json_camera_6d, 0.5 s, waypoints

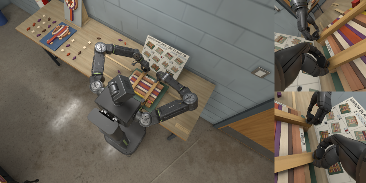R 194 -118 1411, 1 41 91, -21 -89 41, 34, tips 11 17 105, 20 63 105, 4 64 106, -8 35 47, -18 35 43. L 72 -200 1445, -1 39 92, -91 -38 15, 35, tips 14 -16 105, 20 -64 106, 5 -62 106, -8 -35 48, -18 -35 43. Base. Camera 1355, 0 -39 -92
{"right": {"position": [0.194, -0.118, 1.411], "rotation": [-0.978, 0.193, -0.077, -0.207, -0.890, 0.405], "gripper": 0.034, "thumb": [0.011, 0.017, 0.105], "index": [0.020, 0.063, 0.105], "middle": [0.004, 0.064, 0.106], "ring": [-0.008, 0.035, 0.047], "little": [-0.018, 0.035, 0.043]}, "left": {"position": [0.072, -0.200, 1.445], "rotation": [-0.404, 0.841, -0.359, -0.915, -0.376, 0.148], "gripper": 0.035, "thumb": [0.014, -0.016, 0.105], "index": [0.020, -0.064, 0.106], "middle": [0.005, -0.062, 0.106], "ring": [-0.008, -0.035, 0.048], "little": [-0.018, -0.035, 0.043]}, "base": [0.000, 0.000, 0.000]}

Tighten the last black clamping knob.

{"right": {"position": [0.197, -0.121, 1.410], "rotation": [-0.518, 0.785, -0.339, -0.855, -0.472, 0.213], "gripper": 0.039, "thumb": [0.012, 0.014, 0.104], "index": [0.020, 0.065, 0.105], "middle": [0.005, 0.065, 0.106], "ring": [-0.008, 0.034, 0.054], "little": [-0.017, 0.032, 0.047]}, "left": {"position": [0.072, -0.198, 1.444], "rotation": [0.394, 0.845, -0.361, -0.919, 0.361, -0.158], "gripper": 0.040, "thumb": [0.013, -0.014, 0.105], "index": [0.020, -0.065, 0.106], "middle": [0.005, -0.066, 0.106], "ring": [-0.008, -0.034, 0.053], "little": [-0.018, -0.034, 0.046]}, "base": [0.000, 0.000, 0.000]}
